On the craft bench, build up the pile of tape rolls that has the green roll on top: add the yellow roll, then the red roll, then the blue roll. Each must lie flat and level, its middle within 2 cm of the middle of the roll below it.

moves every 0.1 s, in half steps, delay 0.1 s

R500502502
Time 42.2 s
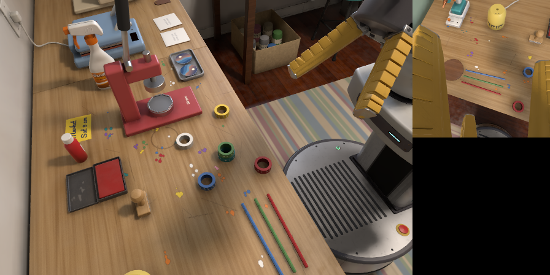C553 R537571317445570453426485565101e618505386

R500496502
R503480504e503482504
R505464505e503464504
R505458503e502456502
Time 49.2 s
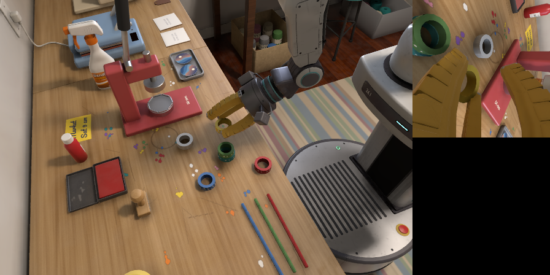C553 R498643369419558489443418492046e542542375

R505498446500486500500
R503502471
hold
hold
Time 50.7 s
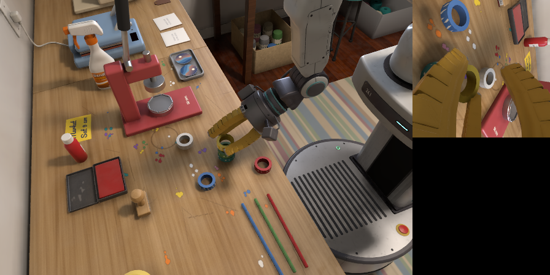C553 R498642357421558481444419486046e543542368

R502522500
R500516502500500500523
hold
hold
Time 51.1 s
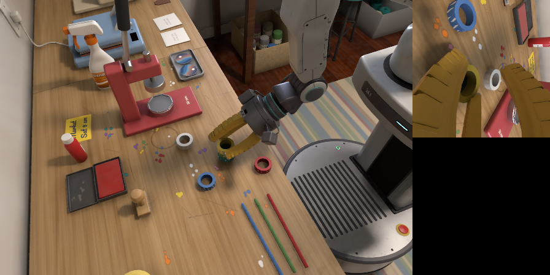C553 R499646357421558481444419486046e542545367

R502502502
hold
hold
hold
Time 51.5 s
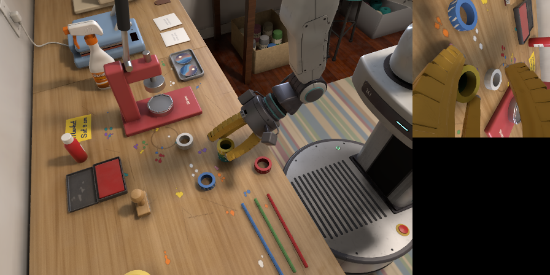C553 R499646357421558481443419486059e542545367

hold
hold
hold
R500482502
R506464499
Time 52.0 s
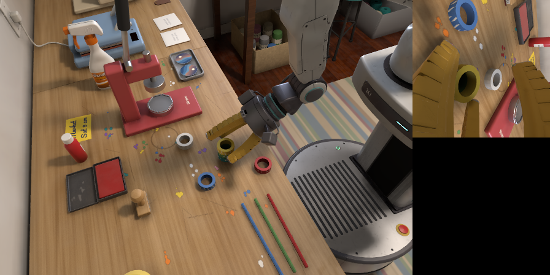C553 R499646357421558481443419486069e542545367

R528464485500494498500
R552478471502490498500
R568500460501486496500
R574520457501484496500
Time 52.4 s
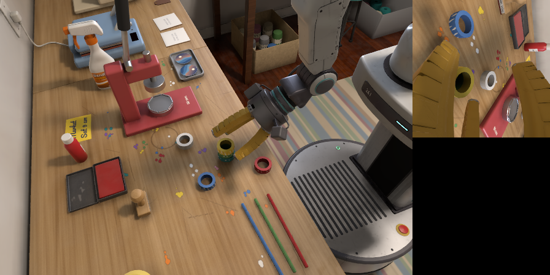C553 R504639353422559478443419484069e546538365

R570530460502484498500
R563532465500486498500
R548528473500488498500
R533524482500492498500
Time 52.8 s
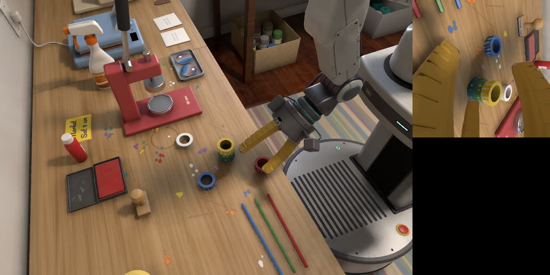C553 R519644345427561470443421477069e546544356

R519516491
hold
hold
hold
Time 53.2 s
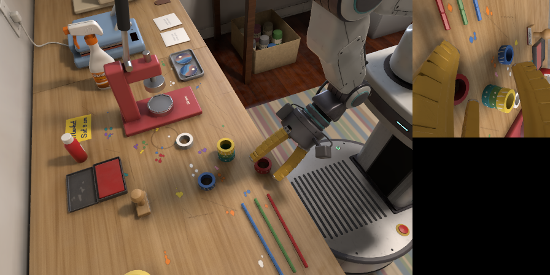C553 R523648342428562468443422475069e545548353

R494506511500504500500
R488512522500506500500
R489520520500506500500
R496524513
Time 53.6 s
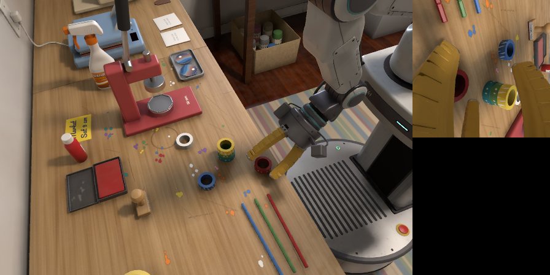C553 R521649345428562470443422476069e544549354

R501524508
R503520506500500500467
R503514504
R502508502
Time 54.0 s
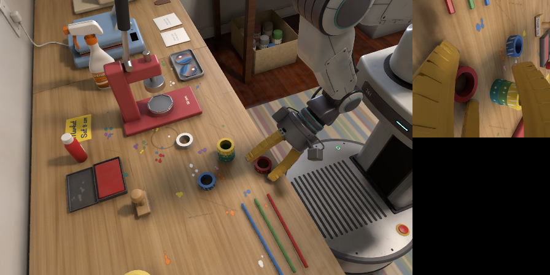C553 R521654346427562470442422476069e542555354

R502506502
hold
hold
hold
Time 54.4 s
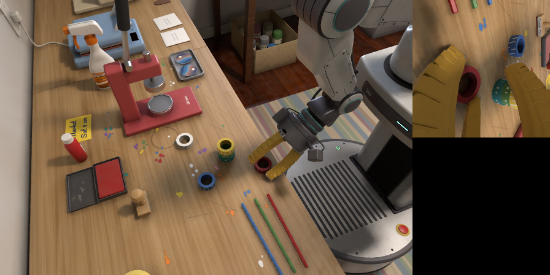C553 R522654346427562470442422476050e542556354

hold
R500502502
hold
hold
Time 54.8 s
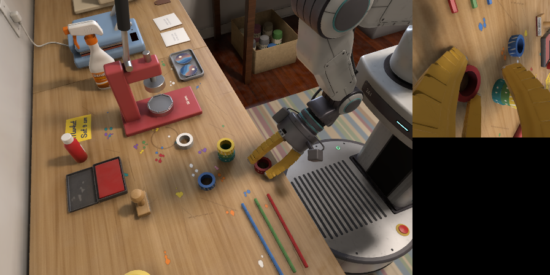C553 R522654346427562470443422476048e542556354

hold
hold
R496480503
R489454506500502500500
R467438518500508500500
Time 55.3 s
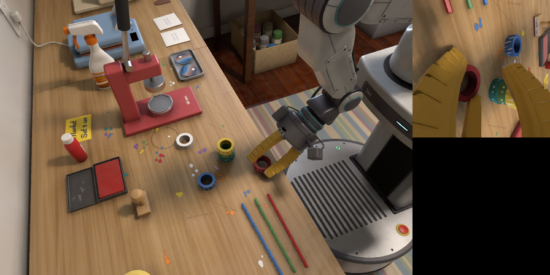C553 R521651346427562471443422477048e542554355

R442440530500512500500
R423452537500516500500
R418468540500516500500
R431484534500512500500
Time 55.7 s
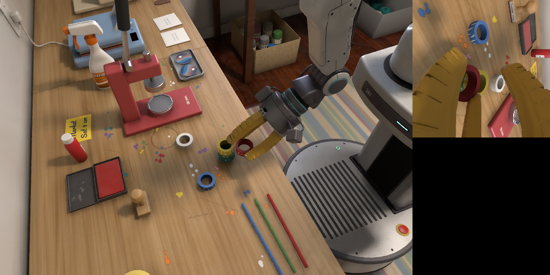C553 R505639353425562479440422483048e548535365

R452494527500508500500
R474500517
R493502509500502500500
R501502504
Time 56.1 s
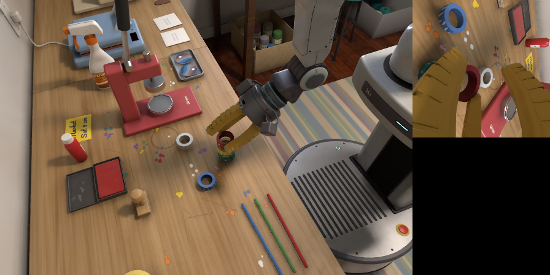C553 R498638356424562482439422485048e548534368

hold
hold
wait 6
R502512502
R502522502
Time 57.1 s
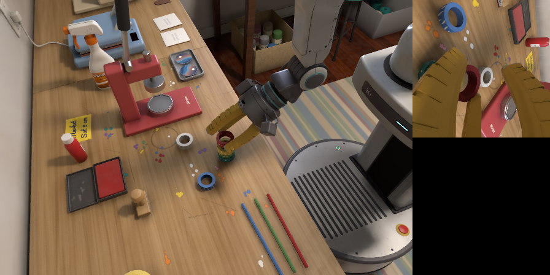C553 R498638356424562482439422485048e547534368

R500522502
R502516502500500500521
hold
hold
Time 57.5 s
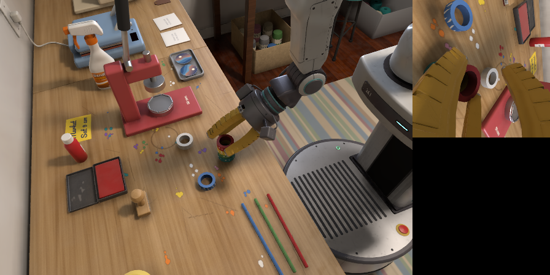C553 R498642357424562482440422485048e545538368

hold
hold
hold
hold
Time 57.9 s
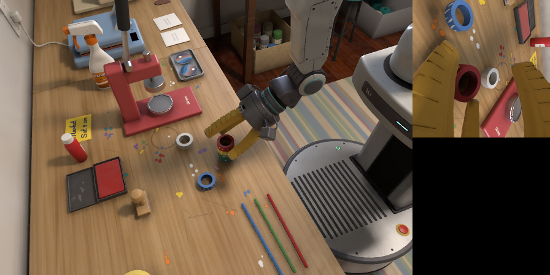C553 R499642357424562482439422485069e545538368

R500502502
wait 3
R500476498500500498500
R498456488501498494500
R488458455504490485500
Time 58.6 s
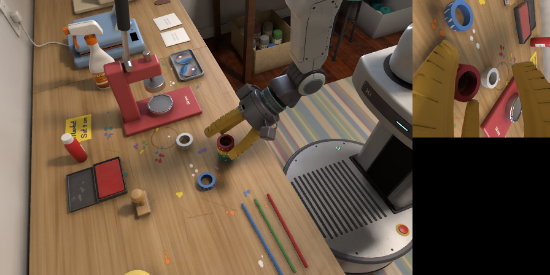C553 R498641356424563482439422485069e546536368

R477476425506484477500
R471508414509484472500
R475536423510486474500
R483552450507490481500
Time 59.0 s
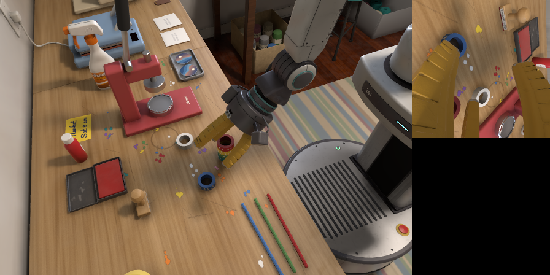C553 R494636343436574478430433476069e553528363

R494548477504496489500
R501530492501500494500
R502512498500500498500
hold
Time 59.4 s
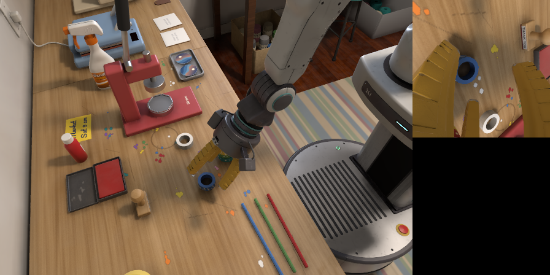C553 R491645336446581479424442471069e550535359

hold
R493514505
R483528507500502500500
R481536505
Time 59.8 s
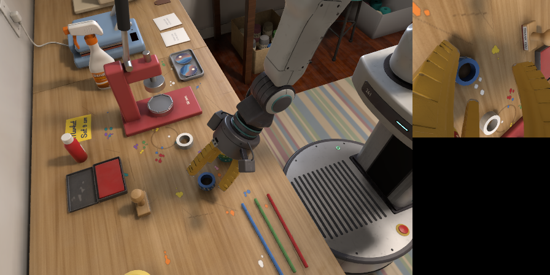C553 R490647336445581479424441471069e548538359

R482536501
R486530500
R490522500498502500467
R496514501
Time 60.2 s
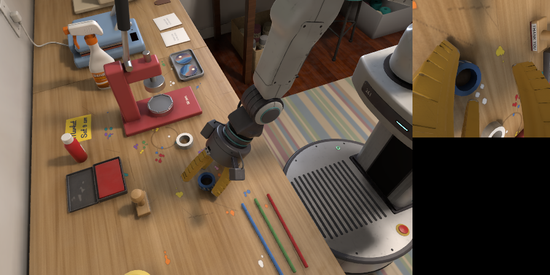C553 R486653336445581480424442471069e545543358

R500508502
hold
R500502502
hold
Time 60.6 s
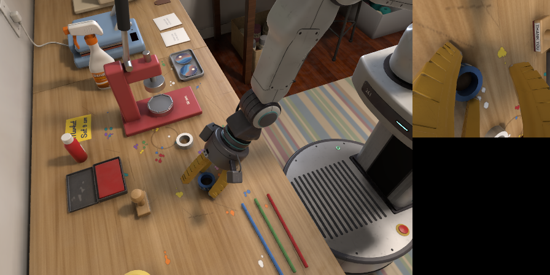C553 R485655336445581480424441472059e544545358

hold
hold
hold
hold
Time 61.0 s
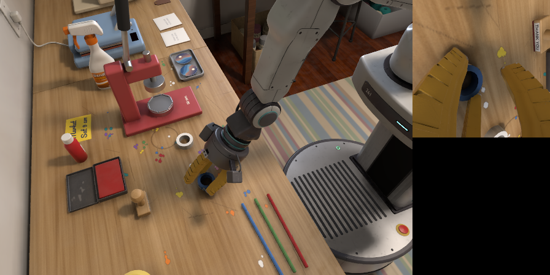C553 R485655336445581480424441472046e544545358

hold
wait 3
R502484502
R503464506
R509444517500502500500
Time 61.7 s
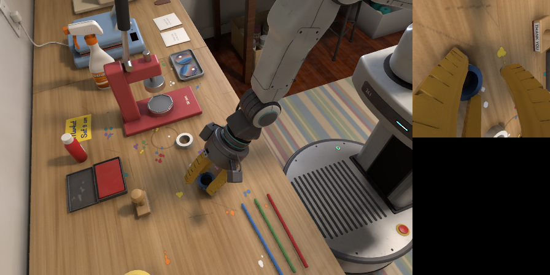C553 R485652336445581480424441472045e546542359

R520438531500504500500
R528440548500506500500
R537450561500508500500
R539462564500510500500
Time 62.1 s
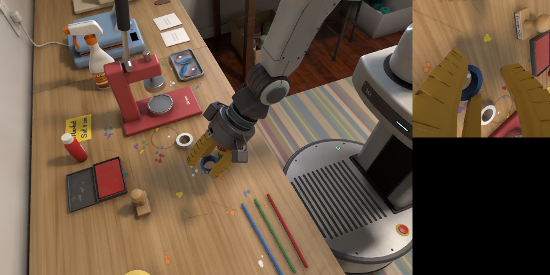C553 R489641342444581481423441474045e551532363

R535476563500510500500
R527490552500510498500
R521498539500508500500
R512500522
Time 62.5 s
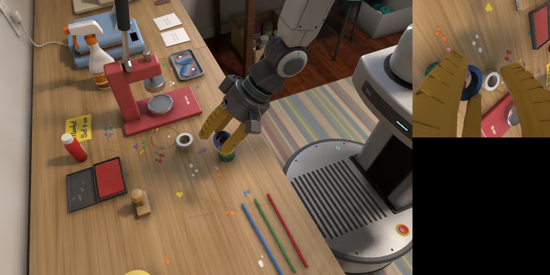C553 R497635354443581485422441480045e555524369

hold
R501502504
hold
hold
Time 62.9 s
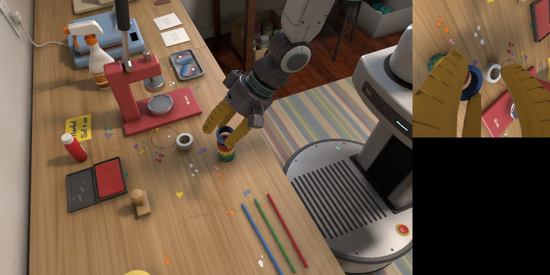C553 R498635356443581486421441481045e555524370

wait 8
R500504500
R500512500
R502520502
R502520502500500500500
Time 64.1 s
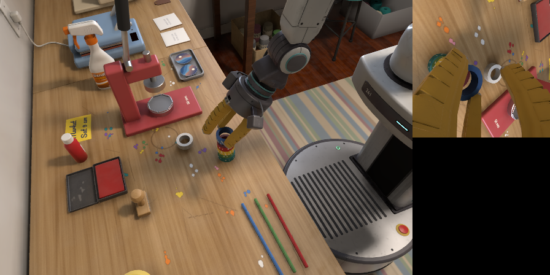C553 R498636356443581486421441481045e555525370

R502516502500500500523
R500510502
hold
hold
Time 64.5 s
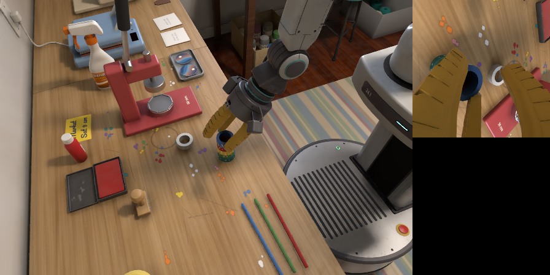C553 R498639356443581486421441481050e553527370

hold
hold
hold
hold
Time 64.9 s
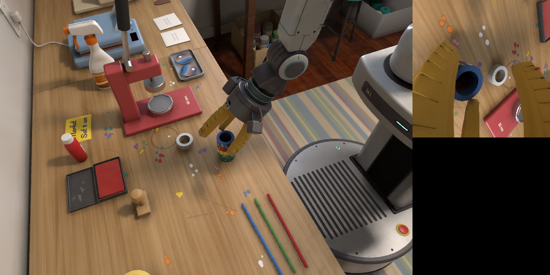C553 R498639356443581486421441481068e553527370

R504480501
R509458503
R526440508
R543434513
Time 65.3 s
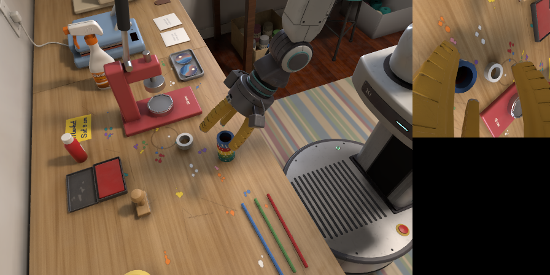C553 R499633357443581486421441481068e556523370

R553434515
R553438513
R542452511
R528466507
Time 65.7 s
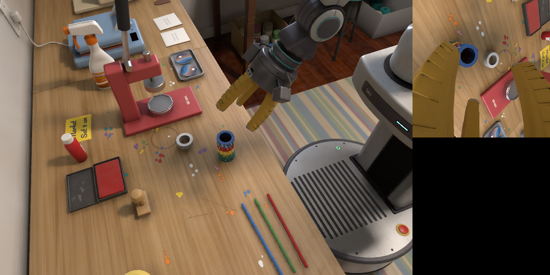C553 R510619359442581486422441481068e570511374

R515482506
hold
hold
hold
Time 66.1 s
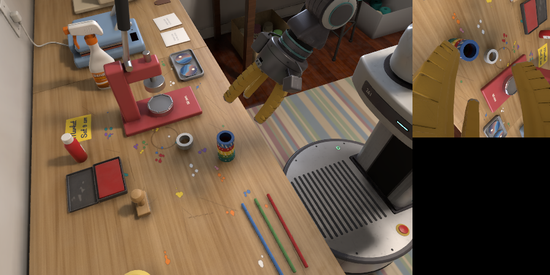C553 R513615360443581486421441481068e576507375

hold
hold
hold
hold
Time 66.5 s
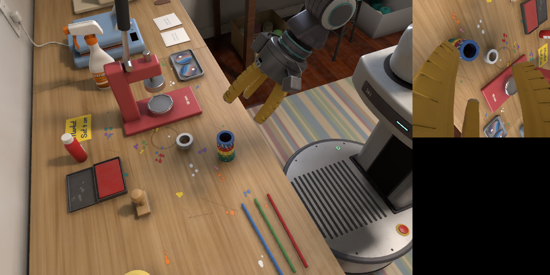C553 R513615360443581486421441481068e576507375

hold
hold
hold
hold
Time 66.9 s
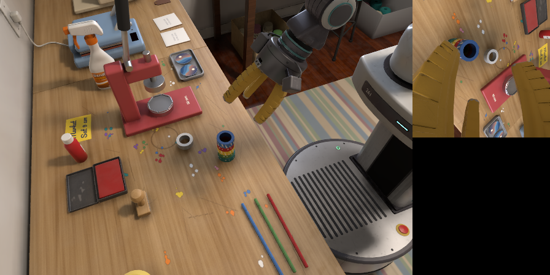C553 R513615360443581486421441481068e576507375

done
